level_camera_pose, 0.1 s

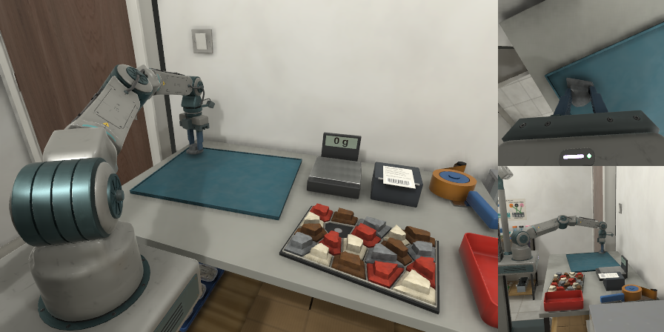R -209 414 1060, -1 100 0, 80 0 -59, 33. Base. Camera 455, 0 43 90, 100 1 0
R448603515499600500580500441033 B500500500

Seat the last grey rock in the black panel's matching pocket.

R453599509499600500576500435000
